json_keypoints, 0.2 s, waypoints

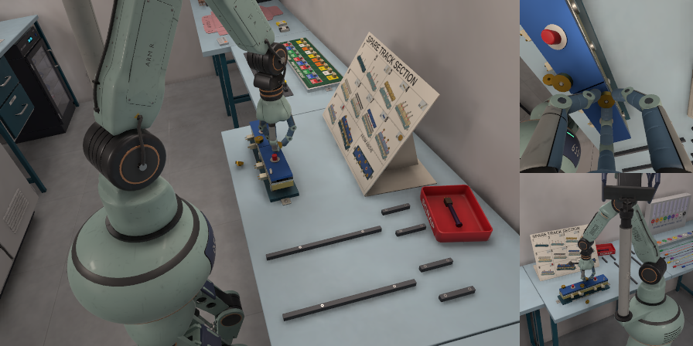R 322 210 87, 0 0 -100, 61 -79 0, 19, tips 0 -18 146, 15 8 146, -15 9 147. Base. Camera 179 -620 677, 7 77 -63, 97 -20 -13
{"arm": {"points": [321.8, 210.1, 207.0, 309.8, 225.1, 86.9, 333.4, 194.3, 87.0], "thumb": [0.0, -17.5, 146.1], "index": [15.3, 8.3, 145.6], "middle": [-14.7, 9.0, 146.7]}, "base": [0.0, 0.0, 0.000]}

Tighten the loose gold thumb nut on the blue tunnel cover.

{"arm": {"points": [321.1, 209.2, 207.1, 323.9, 221.0, 87.1, 317.4, 197.0, 87.1], "thumb": [0.0, -1.9, 138.3], "index": [-5.5, 1.0, 134.6], "middle": [4.6, -6.6, 134.5]}, "base": [0.1, 0.0, 0.000]}
